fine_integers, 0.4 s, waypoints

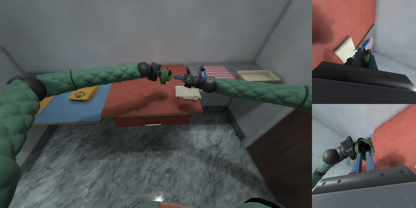R 787 -168 391, 65 74 -15, 52 -58 -63, 13. L 890 -86 359, 65 -57 -50, 38 -33 87, 15. Base. Head -3 45. Camera 145 -8 810, 70 -4 -71, -5 -100 0
78680,-16773,39118,-18641,-1539,-11614,1339,88994,-8612,35874,19459,8835,5147,1494,0,0,0,-537,7864

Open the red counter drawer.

77981,-15853,38379,-18639,-2665,-11842,4039,88523,-8066,35861,19450,9076,5162,892,-12,11,-2,-540,7857
